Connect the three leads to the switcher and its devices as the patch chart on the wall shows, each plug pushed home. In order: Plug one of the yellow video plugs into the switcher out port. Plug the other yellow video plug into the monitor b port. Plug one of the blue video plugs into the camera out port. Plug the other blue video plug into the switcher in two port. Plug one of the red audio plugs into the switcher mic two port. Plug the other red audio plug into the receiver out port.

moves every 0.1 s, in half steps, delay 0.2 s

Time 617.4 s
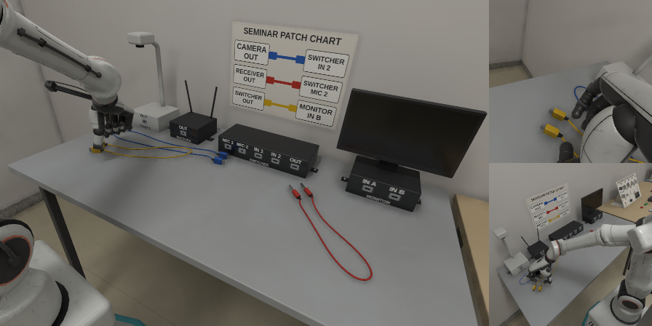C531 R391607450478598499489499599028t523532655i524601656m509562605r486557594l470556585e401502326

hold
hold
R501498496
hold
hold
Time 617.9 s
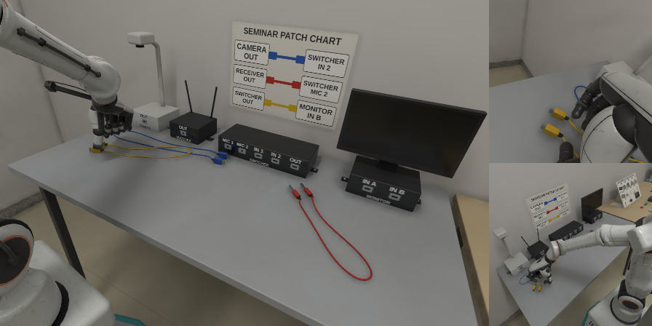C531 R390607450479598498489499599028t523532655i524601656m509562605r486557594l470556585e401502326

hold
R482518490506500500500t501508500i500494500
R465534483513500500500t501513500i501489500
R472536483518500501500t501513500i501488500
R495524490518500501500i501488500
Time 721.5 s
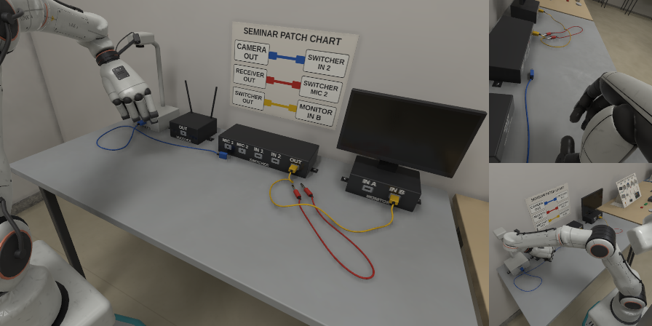C531 R434588454516596521555509417014t524541654i524592657m509561605r486557594l469556584e400512363

R633536481495544511500
R628544492497542511500
R622554503501540511500
R611562512503536511500
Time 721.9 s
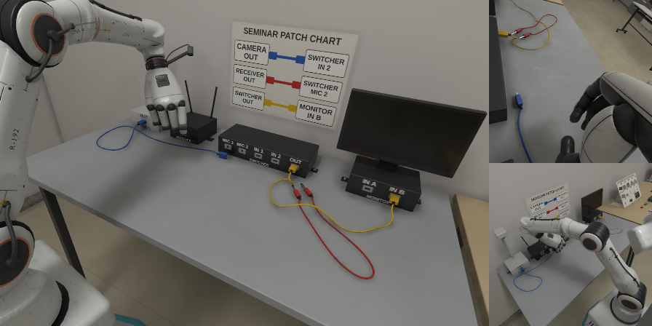C531 R461596450512599512525509404014t524541654i524592657m509561605r486557594l469556584e414520374

R585554515504526507500
R560542516505516504500
R526520510506506502500
hold
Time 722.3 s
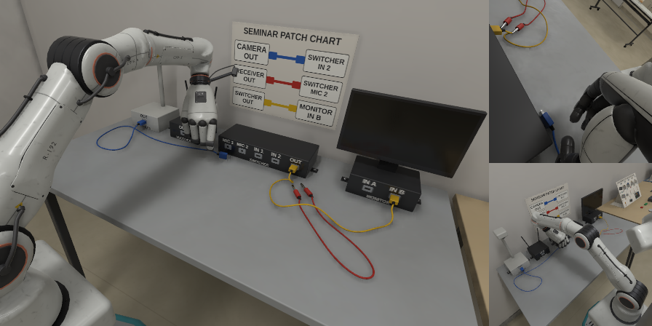C531 R480608453507599512503511401014t524541654i524592657m509561605r486557594l469556584e428535384

hold
Rt502500501
R500498500498498499500t502502501i501497500
R502506499486488498500t502504501i501494500
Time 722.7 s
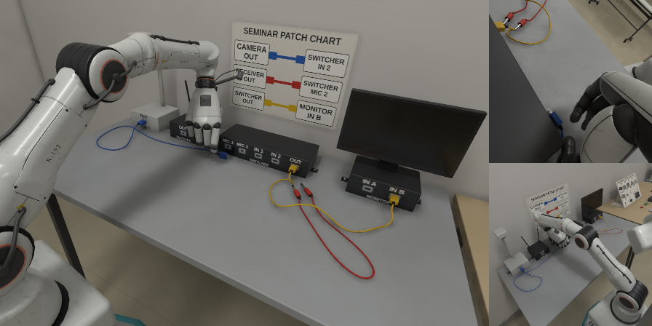C531 R481609454507599513503513401013t523542654i524592657m509561605r486557594l469556584e428535384

R505520497476478497500
R503538497482484497500t501503500i500495499
R501542496492494498500t501502500
R499528496t501502500i500498500
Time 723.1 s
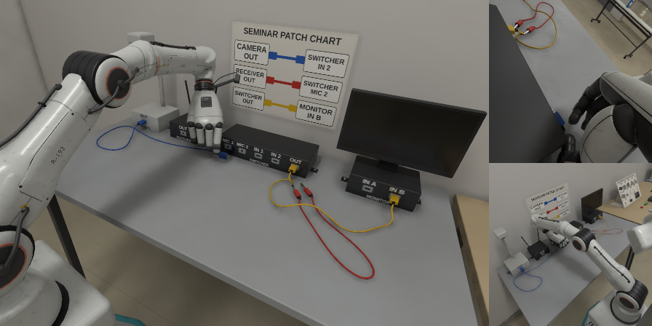C531 R482613453507600502513501401006t523546654i525586657m509561605r486557594l469556584e428541389

Rt501498500i500499500
Rt501500500i500496499m500500499r500500498l501500499
R501498498t501503499i501494498m500500495r500500496l501501496
Rt501503499i501495498r500500496
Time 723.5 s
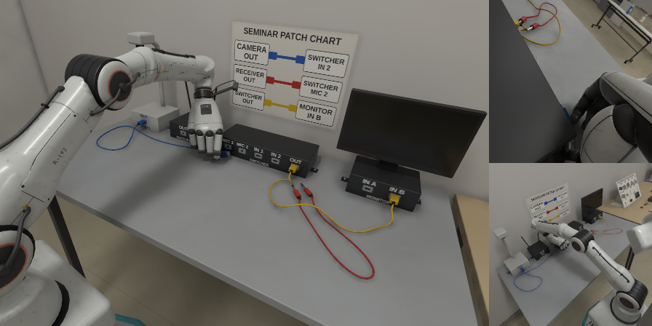C531 R482617453508600501514500401004t524547654i525583656m509561604r486557593l470556584e428541389

Rt501505499i501495498m500500495r500500496l501501496
Ri501496499m500500496r500500496l501501497
Rt501504499m500500496r500501496l501501497
Rt501501500i500499501m500500496r500501496l500501497
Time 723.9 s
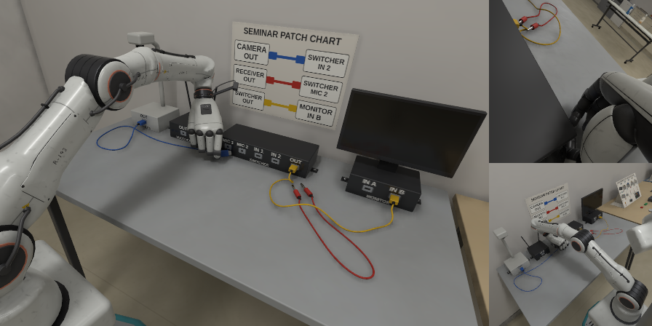C531 R482617453508600501514500401000t524551653i527578654m509561598r486557588l470557579e428541389

Rt501502500i500499501m500501497r500501497l500500497
Rr499502498
Rt500503500i500498500m500501500l500499500
Ri500498499
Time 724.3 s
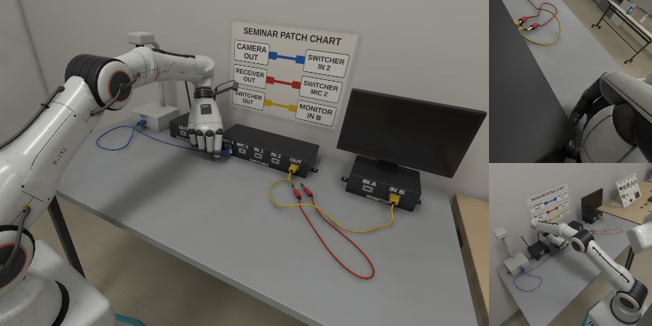C531 R482617453508600501514500401000t525552654i527577656m509562594r486558584l470558575e428541389

Rt500503499i500497499m500500501r500500501
Rl501500501
Rt501503499m500500501
hold
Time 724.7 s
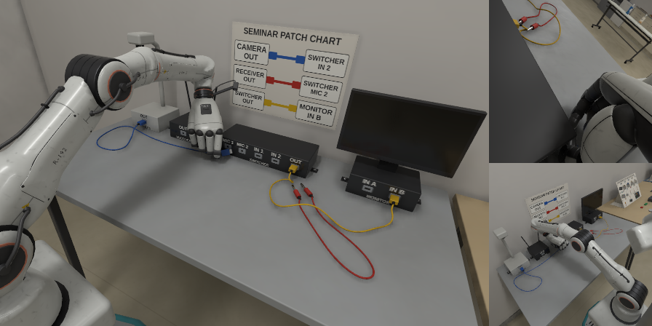C531 R482617453508600501514500401000t524553654i527576655m509562594r486559584l469557576e428541389

hold
hold
hold
R499498496
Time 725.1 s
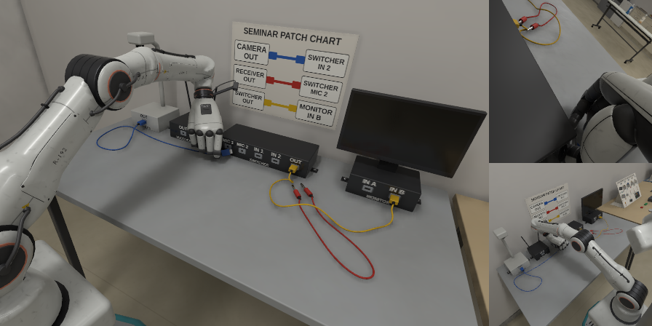C531 R482617453508600501514500401000t524554654i527576655m509562595r486559585l470557577e428541389

R495490475
R490484455500502500500
R487486444t500502500i500498500
R487494444499504502500t500502499i500497499m500500499r500500499l500500499
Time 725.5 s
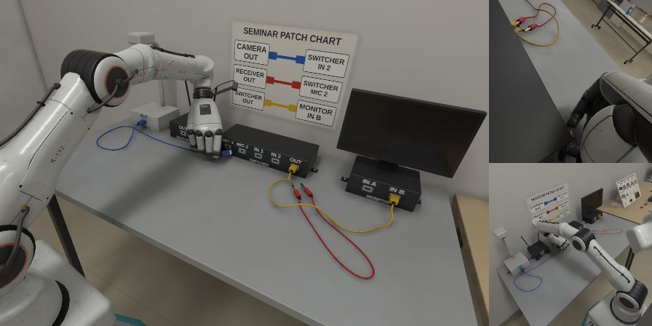C531 R481615448508600501513500401000t525555653i527575655m509562595r486559585l470557577e427536385

R487498444499504502500t500503499i501496499m500501498r500501498l500501498
R487500446500504500500t500504498i501496498m500501497r500501497l500501498
R487506444498506499500t500502499i500498499m500501496r500501496l501501497
R488510448498506501500t500500501i500500501m500500498r500501498l501501499
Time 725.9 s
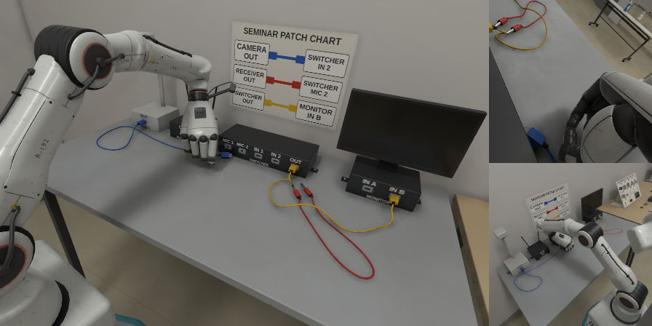C531 R478615437508600502511501401000t525556653i527574655m509563593r486560583l469558575e424525376

R493508467m500500502r500500501l501500501
Rt500501500i500499500m500499504r500499503l501499503
Rm500499504r500499503l501499503
Rt500504498i500496498m500499503r500499502l500499502
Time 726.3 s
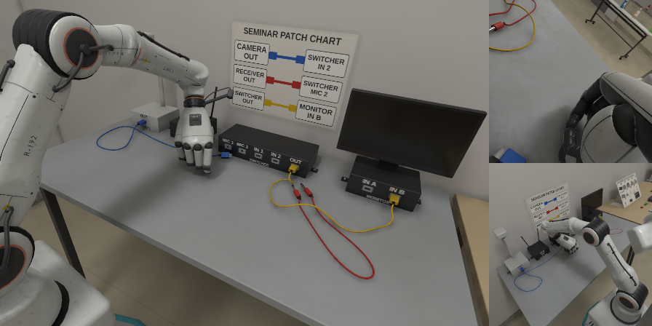C531 R477617430508600501509501400000t525555654i527574656m509563593r486560583l470558575e423522372

Rt500502499i500498499m500500501r499500500
Rt500498500i500503500m500500502r499499502l501499502
Rt500490501i499512501m500500503r500499506l500500504
Rt500485502i498517500m500497506r500499507l500500505
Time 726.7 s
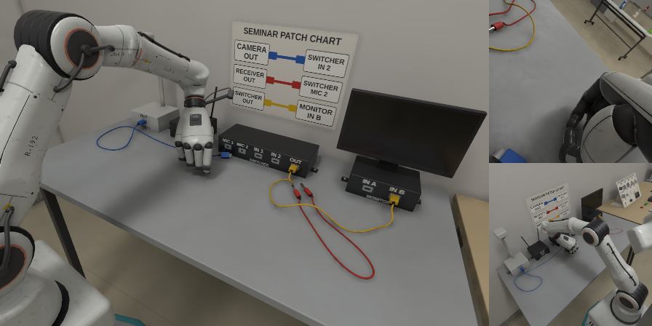C531 R477617430508600501509500400000t524556654i527575656m509562595r486559585l469557577e423522372

Rt500488501i498514500m500498506r500499507l500500504
Rm499501507r500500503
Rt500498499r500500502l501499502
Rm500501502
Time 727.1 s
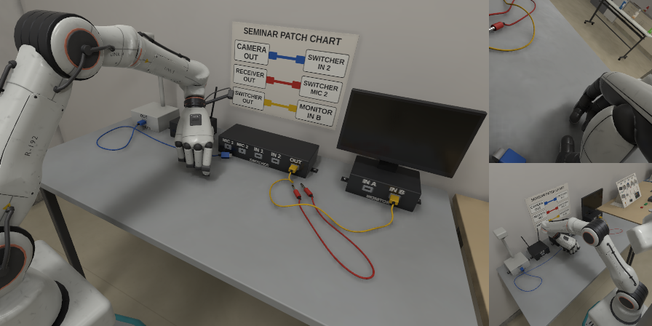C531 R477617430508600501509500400014t524541655i524592656m509561604r486557593l469557583e423522372

Rm500501501
Rl500499501
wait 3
R501488498
R501474498
R499464498
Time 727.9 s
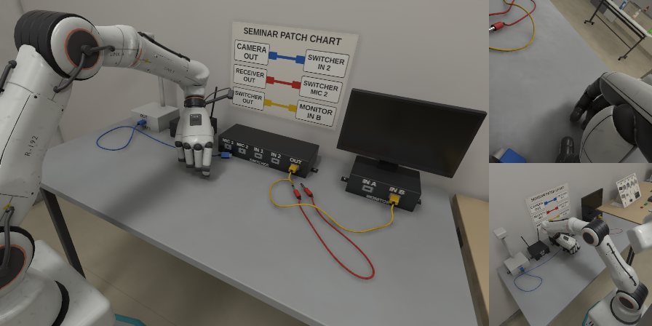C531 R477616430508600501509500400015t524541654i524592656m509562605r486557594l469555585e423522372

R498464499
R500476500
R501490498
hold
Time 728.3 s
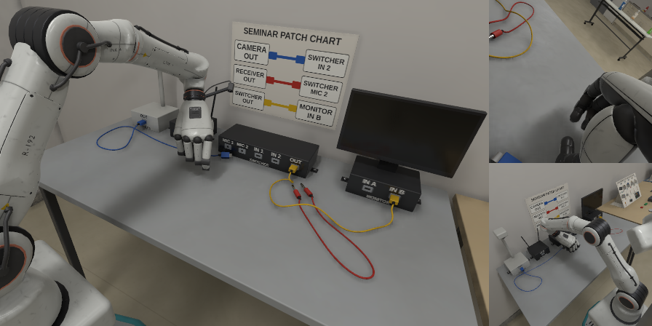C531 R477610430508600501509500400015t524541654i524592656m509562605r486557594l469555585e423521371

hold
R505500525500498500500t500503500i500497500
R510502551500496500500t500505500i500495500
R512504564500494500500
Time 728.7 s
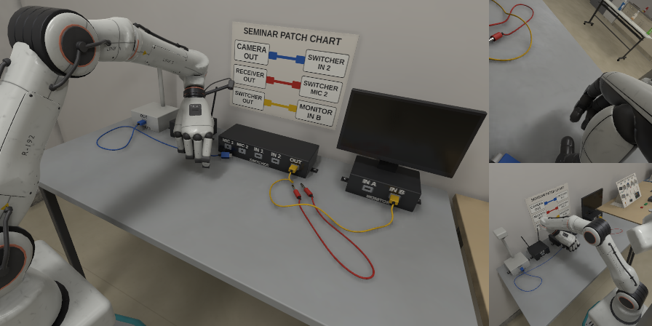C531 R478609434508600501510500400013t524542654i524591657m509562605r486557594l469555585e423522372

R513502562502494501500t500503500i501495500
R513500560502494501500
R512504558502494499500t500502500
R509518538502496499500t500498500
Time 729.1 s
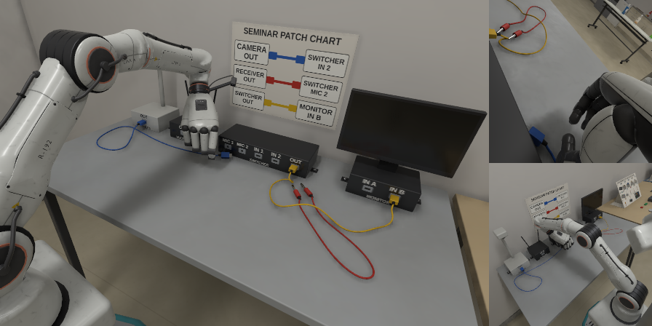C531 R480610446507600501513500401007t524546655i525586657m509562605r486557594l469555585e426533383

R507528519t500500499i500497499m500500499r500500499l501501499
R505532506t500501500i500499500m500499500r500499500l501500500
R500528500t500502500i500498499m500500499
R501516498t500505499i500496498m500500497r500500497l500500498
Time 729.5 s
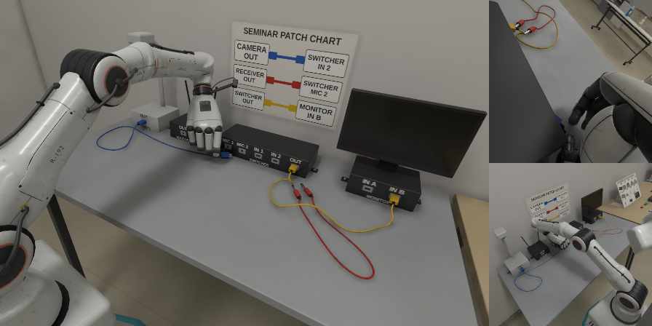C531 R481616451507600501515500401006t524546654i526584656m509562605r486557594l470556584e428539388

Rt500501500i500501500m500500501r500501500l500500501
Rt500500501m500500502r500500501l500500501
hold
Rt500501501i500499501
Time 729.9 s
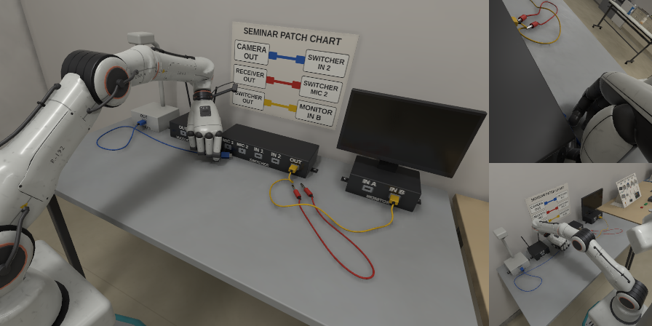C531 R481618451507600502515500401002t524549654i526584656m509561605r486557594l470555585e428539388

Rt500504501i500496501
hold
Rt500504500i500495500
Rt500504500i500495500
Ri500495500
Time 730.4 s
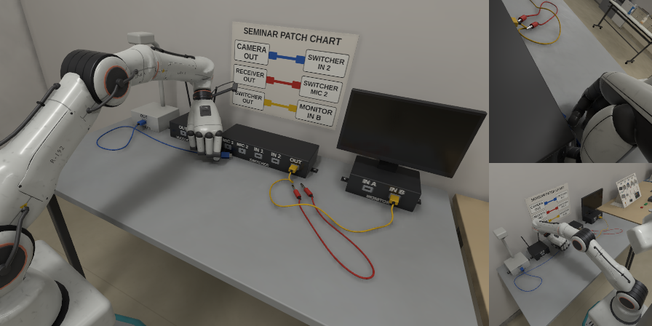C531 R481617451507600502515501401000t525553655i526581656m509562605r486557594l469555585e428539388

Rt500503500i501496500
Rt500504500i501495500
hold
Rt500505499i500495499
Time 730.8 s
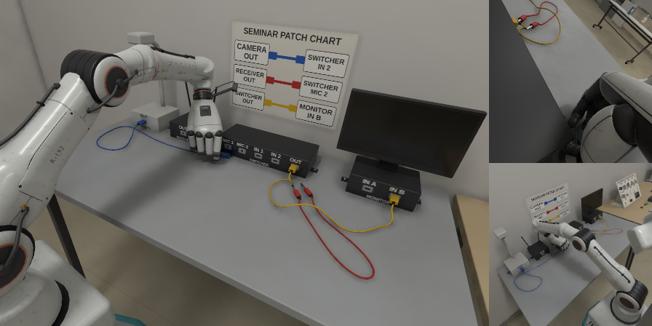C531 R481617451507600502515501401000t524556655i527577657m509561605r486557594l469555585e428539388

Rt500503498i500497498r500500499
Rt501505497i501494497m500500496r500501496l501501497
Rt501508496i501492496m500499495r500500496l501501496
Rt501508496r500500496
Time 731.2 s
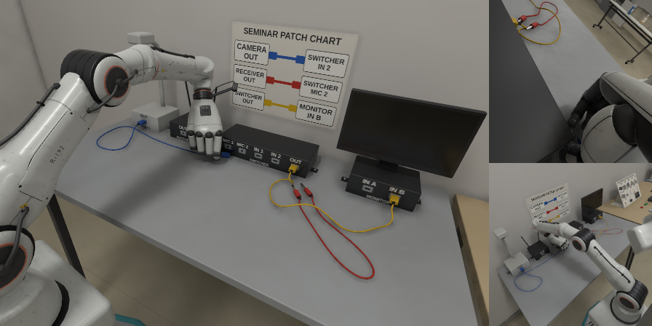C531 R481617451507600502515501401000t524557655i526575657m509562605r486557593l470555584e428539388

Rm500500495r500500496l501501496
Rm500500495r500500496
Rr500501496l501501497
Rm500500496r500501496l500501497
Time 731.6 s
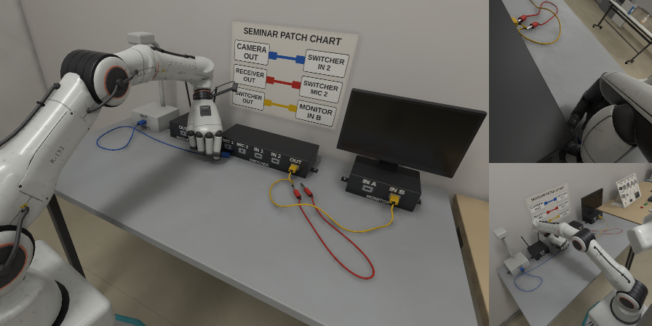C531 R481617451507600502515501401000t525557655i526575657m509561599r486557588l470557579e428539388

Rm500500496r500501496l500501497
R497500491m500500496r499501496l500501497
R494500479m500501496r499501497l500501497
R492502464r499501497
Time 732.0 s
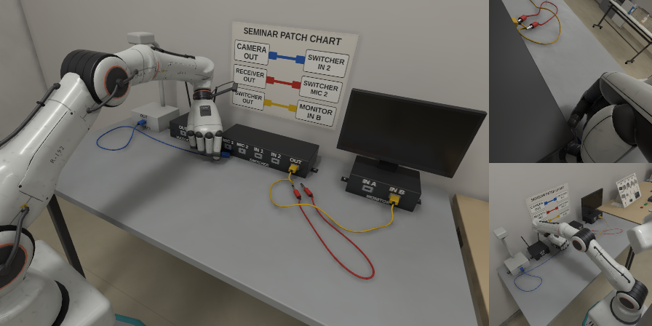C531 R481617451507600502515501401000t524557655i526575657m509561593r486558583l470558575e427538387

R488502450m500502498r500502498l500501498
R486500444m500502499
R485500439r500502499
R485502439
